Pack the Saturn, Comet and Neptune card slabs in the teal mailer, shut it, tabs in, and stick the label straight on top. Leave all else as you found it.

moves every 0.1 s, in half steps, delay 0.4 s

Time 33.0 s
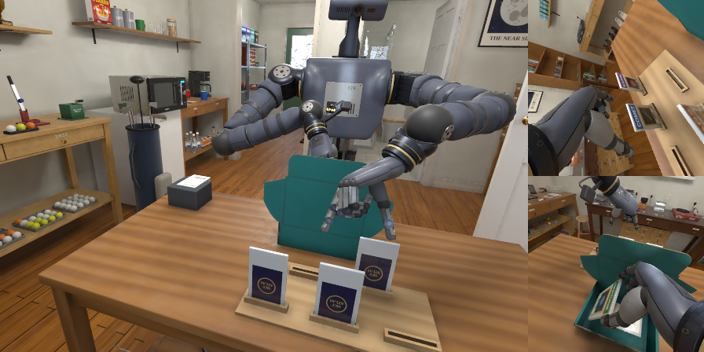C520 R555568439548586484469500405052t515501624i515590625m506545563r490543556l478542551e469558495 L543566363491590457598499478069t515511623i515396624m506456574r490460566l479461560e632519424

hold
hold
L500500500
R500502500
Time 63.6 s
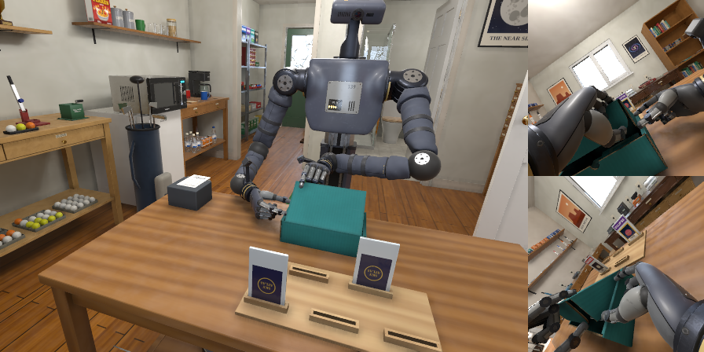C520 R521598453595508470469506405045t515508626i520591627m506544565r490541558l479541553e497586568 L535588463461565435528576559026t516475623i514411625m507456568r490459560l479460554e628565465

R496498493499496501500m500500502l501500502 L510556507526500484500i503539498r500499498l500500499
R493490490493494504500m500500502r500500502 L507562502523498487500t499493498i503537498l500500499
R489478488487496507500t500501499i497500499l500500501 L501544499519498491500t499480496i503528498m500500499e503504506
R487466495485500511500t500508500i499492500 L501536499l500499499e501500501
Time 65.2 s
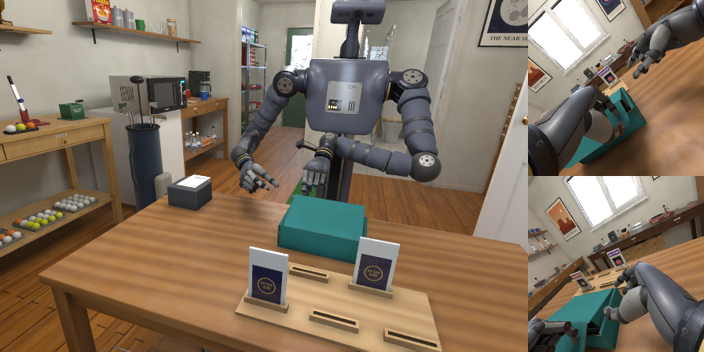C520 R506581459573539444448479417024t515519625i516572626m506544574r490541566l478539560e489578586 L538588467484593467541537583012t516473623i516434624m506457568r490459561l478460555e626562463

R500500500t500499500i500501500 L500498500501500499500
R496500501500502503500t500500501i500498499 L502492496503500497500
R486500508497506508500t500506499i500492498m500500499r500500499l500500499 L503480486506502495500
R466498523495514518500t501513497i501486496m500500497r500500497l501500497 L510458472512510486500
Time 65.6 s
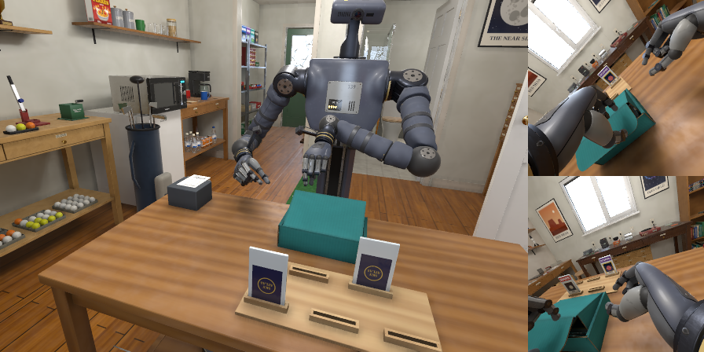C520 R502580462567544440445475420017t515523624i516567625m506544574r490541566l478539560e490577589 L539581465491595472546529584026t515482624i515425625m506457574r490460566l479461559e624560461

R452496536493520525500t500501500i499503501m500500499r500499500l501500500 L517440460519516480500
R441496546490520528500t499497501m500500502r500500501 L526436452521522481500
R437498550489520529500t499494502m500500502r500500502l500500502 L534442445522524485500
R433500551490518531500 L539454439520528490500e561456474
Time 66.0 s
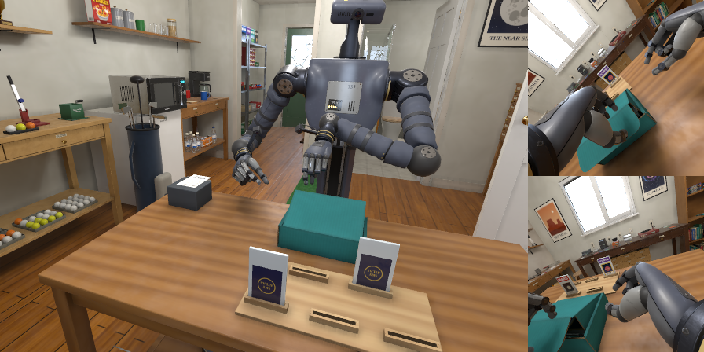C520 R499580463563546437444471423011t515527624i516562624m506544573r490541565l478539559e491576592 L540578464494597475548525584026t515482624i515424625m506456574r490460566l479461559e624557459

R428500552490518531500 L542464440521530494500e570462482
R424500553487516531500 L548478440520530498500
R420502555486514529500 L552488441518530502500
R418500556485512530500 L556502446517528506500
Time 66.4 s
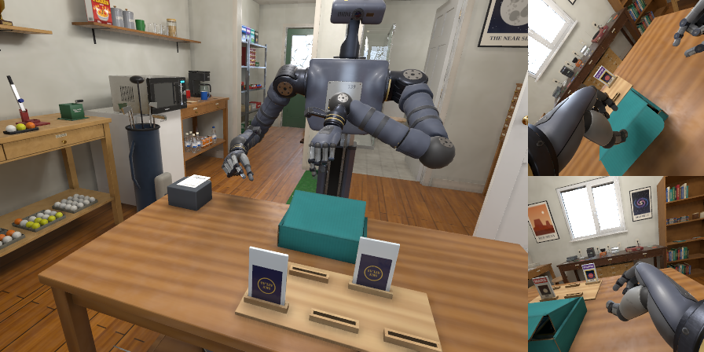C520 R486579473542553426441454434014t515527624i515567625m506544574r490540566l479539559e492569604 L546565453504599490563505577026t515482624i515424625m506456574r490460566l479461559e633547452

R418496556485510530500 L559514452514528509500
R416494556485506530500 L563524456511526512500
R416494553482504530500 L564530460511524515500
R419494550482500528500e497488503 L560534464509520513500
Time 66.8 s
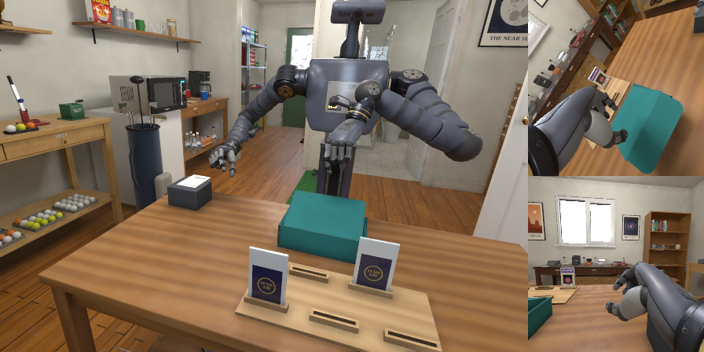C520 R468579484521553418447435445014t515526624i515567625m506544574r490540566l479539560e477547613 L556561440504600503579494561026t515482624i515424625m506456574r490460566l479461559e650543452

R429496544485498522500e510510505 L551532470507516510500
R451498532489498515500e504506502 L538524479505512509500
R472500517495498510500e497502497 L525516488503508506500
R487500507e497500497 L512508492
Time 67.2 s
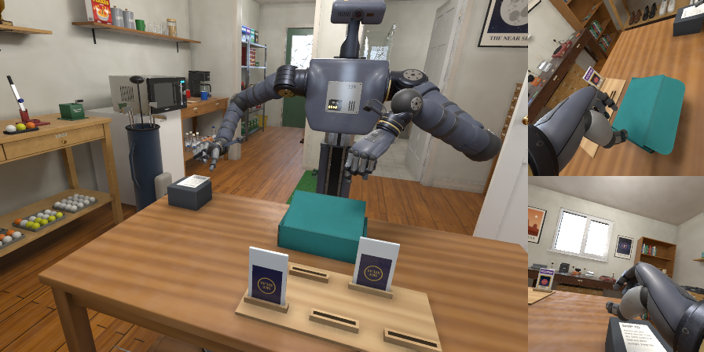C520 R450578496506545411462419456014t515526624i515567625m506544574r490540566l479539560e472537615 L569566431497599512589498545026t515482624i515424625m506456574r490460566l479461559e666545459

Re499500499
hold
hold
hold
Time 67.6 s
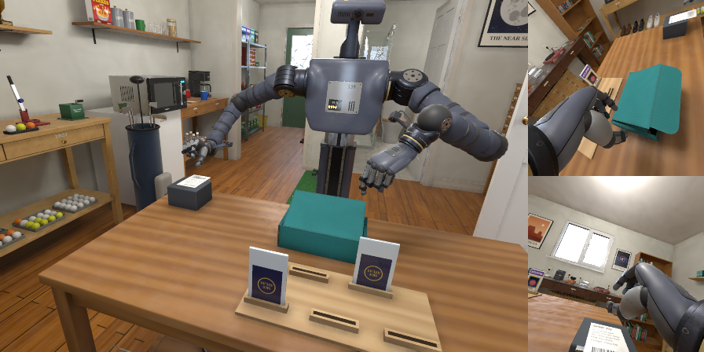C520 R441577502503540409472413461014t515526624i515567625m506544574r490540566l479539560e472538614 L576571427492598516593501537026t515482624i515424625m506456574r490460566l479461559e671546462

hold
L499500501
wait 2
R509502492502498496500t500499500i500501500 L503502503501498504500
R521504484503494492500t500491500i500510500e499506496 L504506504504498510500t500501500i500499500
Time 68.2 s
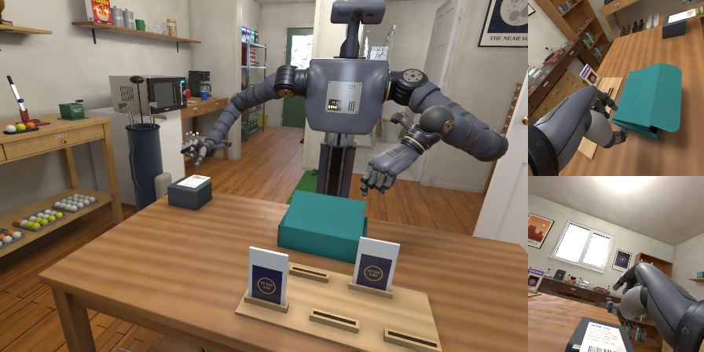C520 R440577502503540409471413461014t515526624i515567625m506544574r490540566l479539560e472538614 L576571427493599515593501537026t515482624i515424625m506456574r490460566l479461559e670546462

R535508470506490486500t500482500i500518500 L507510505506496519500
R546510461509486481500t500475500i500525500 L510514505507494526500
R556514454512482475500t500479500i500520500 L511514506509492530500
R559514452514480474500 L512516508510492532500
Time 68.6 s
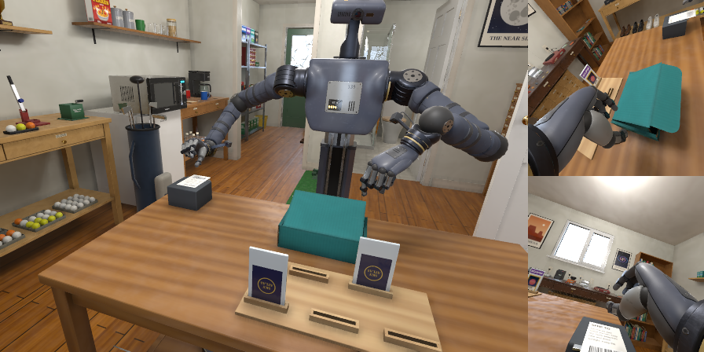C520 R442577501505541409470414460015t515526624i515568625m506544574r490540566l479539560e472539614 L576571428490598516592503538026t515482624i515424625m506456574r490460566l479461559e672547463

R560516450514480474500 L512518508508492533500
R559516452514482474500 L512518508508492533500
R559514452512482475500 L511518509510492534500
R560514453512480475500 L511518509511492533500
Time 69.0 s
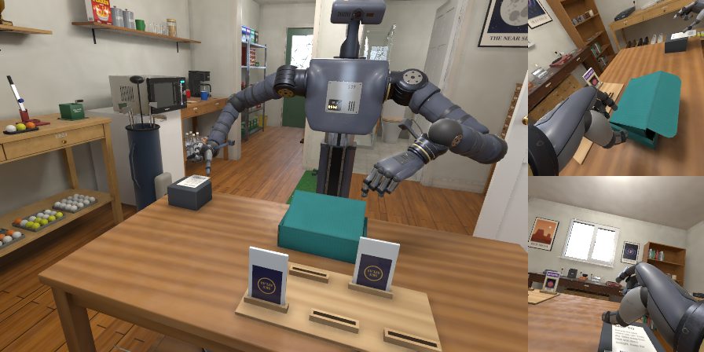C520 R453580492522545413462422450053t515501625i515594626m506544574r490540566l479539560e467538609 L577574429471593521589518543027t515483624i515423625m506456574r490460566l479461559e679552471

R560514453514480474500 L512520508510492532500
R559516452514482474500 L510520507508492533500
R559516452514482474500 L510520507508492533500
R559514454514480474500 L511520509510492532500
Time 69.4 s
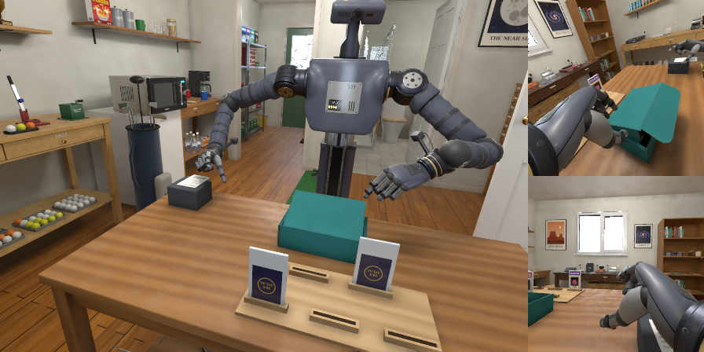C520 R466583482543546422456435438057t515498625i515595626m506544574r490540566l479539560e459538599 L579577431448581525579535550027t515483624i515423625m506456574r490460566l479461559e684558482

R559514454514480474500 L509520510510492532500
R559516454514480474500 L509520510510492534500e472546553
R560514453512480475500 L508520509510492534500
R560514453512482475500 L508520509508492533500
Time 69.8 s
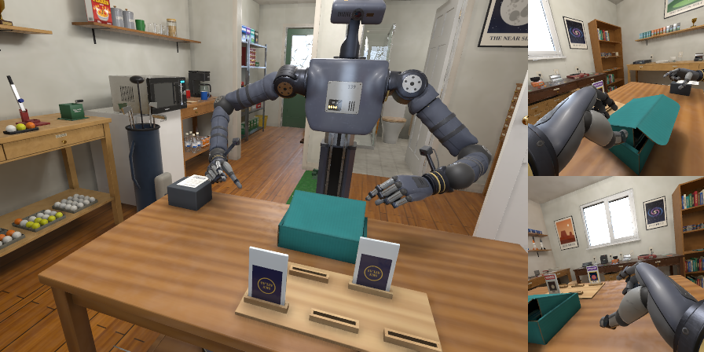C520 R480587471562543434454451425057t515498625i515595626m506544574r490540566l479539560e455541587 L581580433428565527566549557027t515483624i515423625m506456574r490460566l479461559e682567493

R560514453514482474500 L508520509509492530500
R560514453514480474500 L508516509509494527500
R560514453514480474500 L505512506505496520500
R560514453515482475500 L503508503504496513500
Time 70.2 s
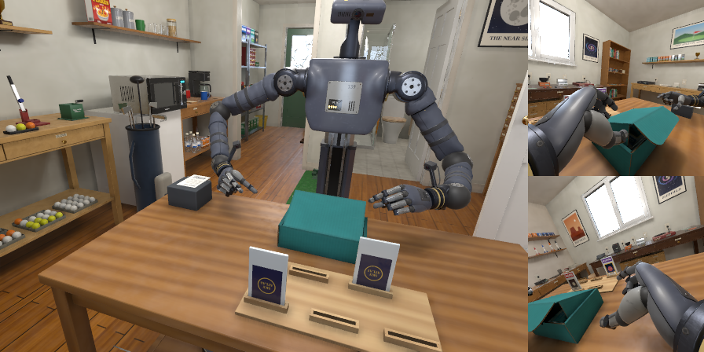C520 R493590462578534448458467415057t515498625i515595626m506544574r490540566l479539560e454547573 L582584434413543526548559565027t515483624i515423625m506456574r490460566l479461559e676577505

R557514456514482477500
R553512460512484478500
R538510470509488483500
R523506481505492490500 L499500501
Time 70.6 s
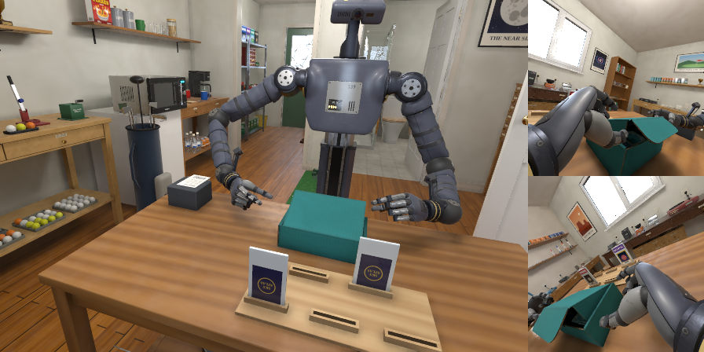C520 R507593452591521463466484407057t515498625i515595626m506544574r490540566l479539560e455552557 L583586436406526523534562570027t515483624i515423625m506456574r490460566l479461559e669582511

R512502492
R504500499501500499500
hold
R500500500
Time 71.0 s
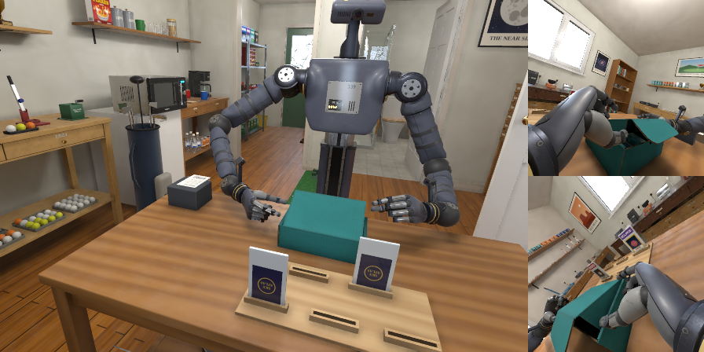C520 R516595445596510475475496403057t515498625i515595626m506544574r490540566l479539560e458555546 L584586436406524523533562571027t515483624i515423625m506456574r490460566l479461559e669582511

hold
L494500503
L486500505
L473500509
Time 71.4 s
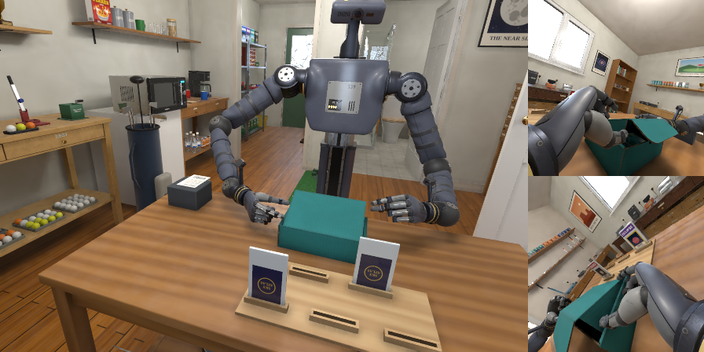C520 R517595444597509475476497403057t515498625i515595626m506544574r490540566l479539560e458555545 L583586436406524523533562571027t515483624i515423625m506456574r490460566l479461559e669582511

L464500511
L464494514
L470486511
L480474505e507496493
L489462497
